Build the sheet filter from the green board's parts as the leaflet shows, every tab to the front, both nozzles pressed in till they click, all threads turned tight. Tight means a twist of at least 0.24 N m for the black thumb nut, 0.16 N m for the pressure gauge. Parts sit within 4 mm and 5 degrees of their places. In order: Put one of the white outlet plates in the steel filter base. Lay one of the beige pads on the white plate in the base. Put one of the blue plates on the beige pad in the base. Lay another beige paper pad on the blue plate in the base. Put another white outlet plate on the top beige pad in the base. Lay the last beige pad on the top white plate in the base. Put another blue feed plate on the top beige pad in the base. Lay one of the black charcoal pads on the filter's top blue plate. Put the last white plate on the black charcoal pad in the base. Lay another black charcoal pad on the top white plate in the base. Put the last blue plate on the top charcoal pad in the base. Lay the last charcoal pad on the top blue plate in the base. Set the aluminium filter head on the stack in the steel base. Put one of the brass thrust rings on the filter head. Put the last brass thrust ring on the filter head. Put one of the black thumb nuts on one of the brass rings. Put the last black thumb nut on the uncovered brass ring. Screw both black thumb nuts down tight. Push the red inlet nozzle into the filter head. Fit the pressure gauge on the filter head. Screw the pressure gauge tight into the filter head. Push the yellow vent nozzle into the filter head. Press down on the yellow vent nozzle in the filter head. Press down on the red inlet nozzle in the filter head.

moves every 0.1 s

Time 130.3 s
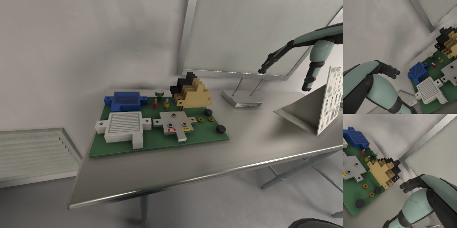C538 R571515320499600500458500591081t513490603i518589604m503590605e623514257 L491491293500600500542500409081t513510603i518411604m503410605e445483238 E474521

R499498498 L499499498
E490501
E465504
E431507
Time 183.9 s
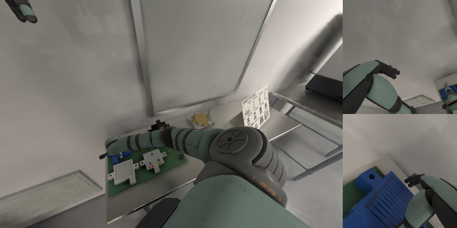C540 R420664352499600502459498591081t513473593i518605594m503605595e502599327 L437500319500600500572500431081t513510603i518411604m503410605e433489239 E454541

R501498499t500505504i500497503m500495504
hold
Ri500496503m500495503
Rt500502501i500495504m500495504
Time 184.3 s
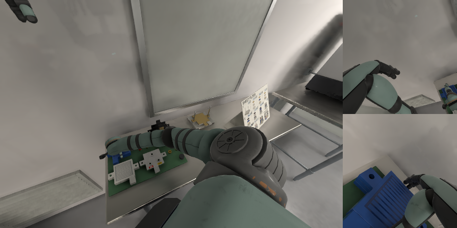C540 R420664352499600502459498591081t513478597i518601597m503600599e502599327 L437500319500600500572500431081t513510603i518411604m503410605e433489239 E454541

Rt500497497i500495503m500495503
Rt500496497i500494504m500495503
Ri500493504m500494503
Ri500496503m500495503
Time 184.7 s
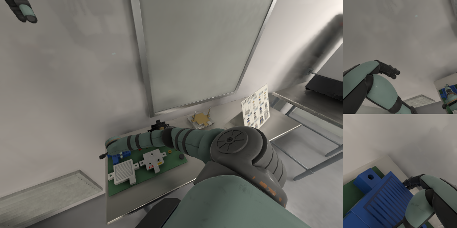C540 R420664352499600502459497591081t513475594i518595601m503594603e502599327 L437500319500600500572500431081t513510603i518411604m503410605e433489239 E454541

Ri500500499m500495502
Rt500503502i500495502m500499500
Rt500507504i500491503m500497500
Rt500505502i500493502m500498499
Rt500503501m500499500
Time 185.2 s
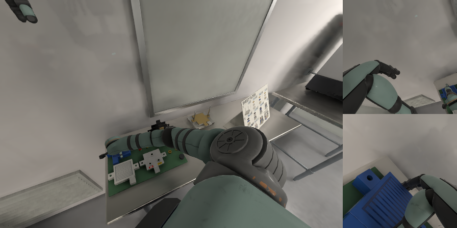C540 R420663352499600503459497591081t513478597i518594602m503592603e502599327 L437500319500600500572500431081t513510603i518411604m503410605e433489238 E454541

Rt500501500m500499500
hold
Rt499500500m500498500
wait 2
R501494497
R501486497
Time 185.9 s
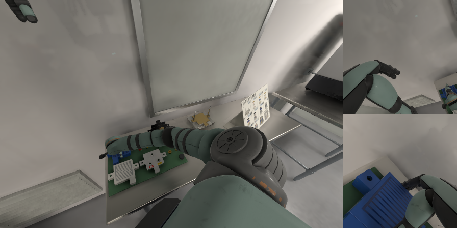C540 R420662352499600503460497591081t513478596i518593602m503592603e503599328 L437500319500600500572500431081t513510603i518411604m503410605e433489238 E454541

R504470499499500499500
R508455501498499498500t500505503i500495502m500497502
R516451507496497495500t500506503i500497501m500497502e514484521
R524453512494496493500t501507503i500498501m500496502e518480524
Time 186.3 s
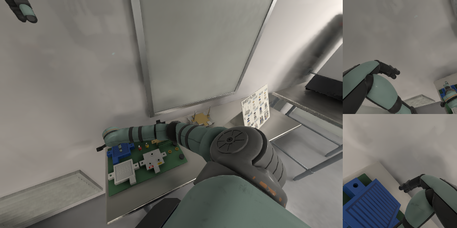C540 R424646354502600499458502591081t512482599i518585606m503590605e508595335 L437500319500600500572500431081t513510603i518411604m503410605e433489239 E454541

R530459516492495492500t500500501i500498500m500498501
R535464519490495492500t500501501m500495500
R529474516492496494500i500500499
R514488507i500502499m500496500
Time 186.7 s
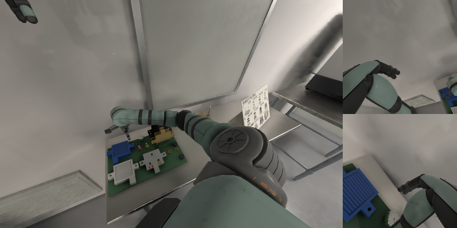C540 R436633360511599489453515587081t513484600i518580607m503586605e518588343 L437500319500600500572500431081t513510603i518411604m503410605e432489238 E454541

R504496500m500495500
Rt500501501i500503498m500495500
Rt500502501i500508498m500495500
Rt500503502m500495500
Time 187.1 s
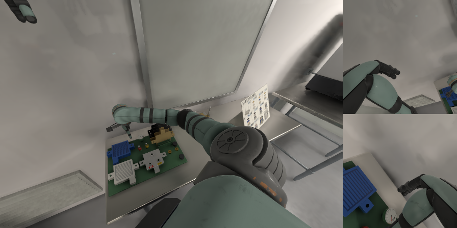C540 R438631361513598487452517586081t512485601i517580607m503579605e518588343 L437500319500600500572500431081t513510603i518411604m503410605e432489239 E454541

Rt500505502m500495500
Rt500504502m500495500
Rt500505502m500495500
Rm500495500
